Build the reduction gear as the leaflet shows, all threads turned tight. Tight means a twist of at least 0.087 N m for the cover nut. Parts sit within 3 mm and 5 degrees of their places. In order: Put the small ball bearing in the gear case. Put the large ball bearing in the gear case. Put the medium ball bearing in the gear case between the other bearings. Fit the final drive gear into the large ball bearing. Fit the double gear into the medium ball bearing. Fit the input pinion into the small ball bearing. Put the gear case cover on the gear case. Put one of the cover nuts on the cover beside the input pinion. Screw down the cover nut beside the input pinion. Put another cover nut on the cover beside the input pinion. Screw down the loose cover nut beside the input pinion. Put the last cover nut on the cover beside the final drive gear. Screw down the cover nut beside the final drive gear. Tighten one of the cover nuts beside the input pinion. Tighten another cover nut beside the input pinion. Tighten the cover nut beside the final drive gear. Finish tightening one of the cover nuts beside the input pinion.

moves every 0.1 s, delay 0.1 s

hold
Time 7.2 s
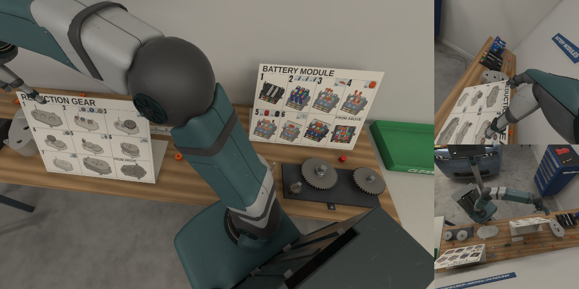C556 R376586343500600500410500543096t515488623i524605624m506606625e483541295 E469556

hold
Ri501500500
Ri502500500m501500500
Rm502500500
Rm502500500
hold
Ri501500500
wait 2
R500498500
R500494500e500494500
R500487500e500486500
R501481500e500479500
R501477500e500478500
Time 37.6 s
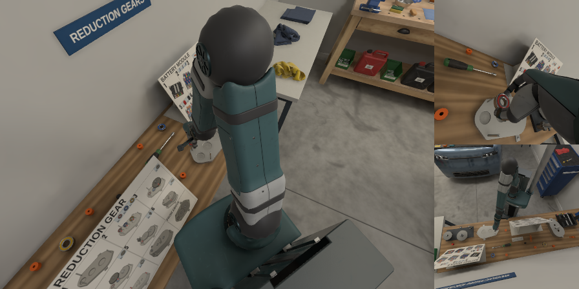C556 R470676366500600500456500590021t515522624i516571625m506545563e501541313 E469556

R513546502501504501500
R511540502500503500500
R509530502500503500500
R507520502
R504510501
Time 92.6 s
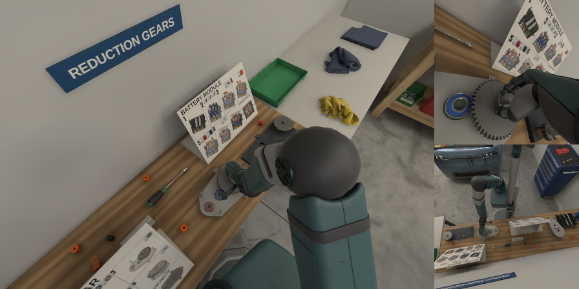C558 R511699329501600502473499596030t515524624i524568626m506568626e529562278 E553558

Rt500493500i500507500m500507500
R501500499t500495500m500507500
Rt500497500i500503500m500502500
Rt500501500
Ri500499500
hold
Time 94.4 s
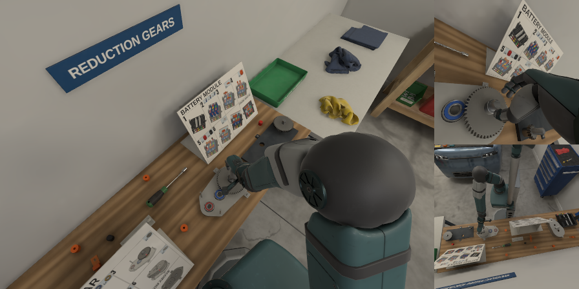C558 R511686329501600501473499596040t515519624i524574626m506574626e531552268 E553558

hold
R500500501
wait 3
Ri499501500m501499499
Rt500493501i498509501m500490495
Rt500482501i496520501m499478479
Rt501473499i494527499m499472461
Rt501475498m500480456
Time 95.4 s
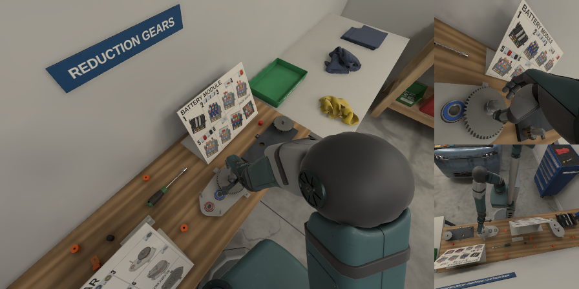C558 R511686329501600501473499596045t515513625i522583627m506563619e531552268 E553558

Ri495513497m501492471
Rm501498489
Rt500498499m501500496
hold
hold
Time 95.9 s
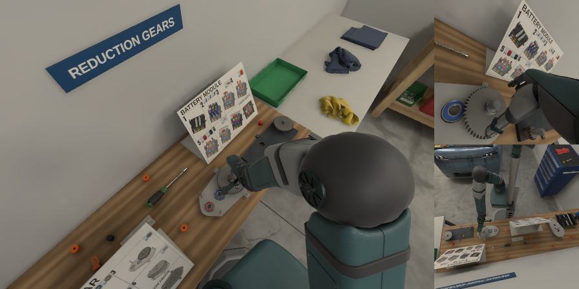C558 R511686329501600501473499596070t516489623i516604624m506543577e531552268 E553558

hold
hold
hold
R508499508500502500500
R516499517500505500500
R526499526500507500500
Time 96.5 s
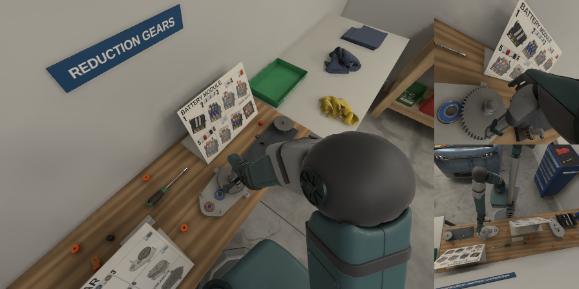C558 R513685331501600502475499597071t516488623i515604624m507544575e532552269 E553558

R532498533500509500500
R537497537500510500500
R540497540500510500500
R541498540500509500500
R541497541500509500500
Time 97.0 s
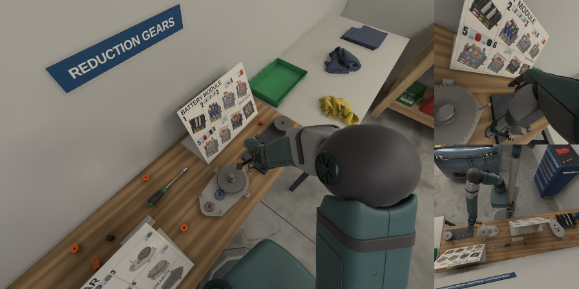C558 R530685349500600501491499600071t516488623i515604624m507544575e539556274 E553558

R541497540500508500500
R541497540500508500500
R541497540501507500500
R541497540501507500500
R541498540500507500500
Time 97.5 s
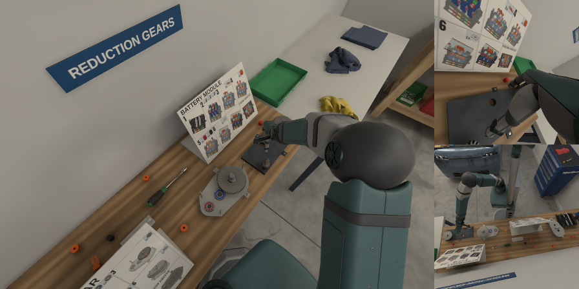C558 R551683370500600500506500600071t516488623i515604624m507544575e549564281 E553558

R540497540500506500500
R540497540501506500500
R539497539501505500500
R537498537501505500500
R533498532501504500500
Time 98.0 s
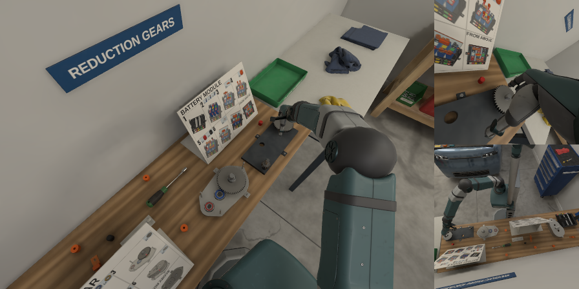C558 R571682391500600499516501599071t516488623i515604624m507544575e557578289 E553558

R525498524501503500500
R517498517
R509499509501501500500
hold
hold
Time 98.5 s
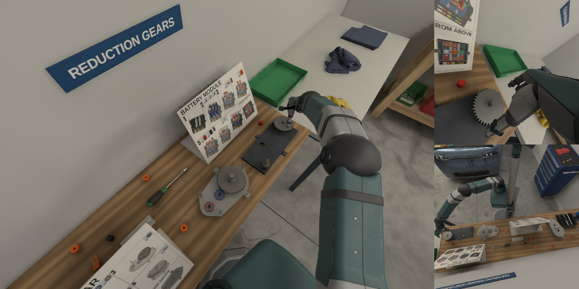C558 R581681401500600500521500598071t516488623i515604624m507544575e562590294 E553558

hold
hold
hold
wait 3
R501507503t500504501i500497501
R501514507t500518501i500488501
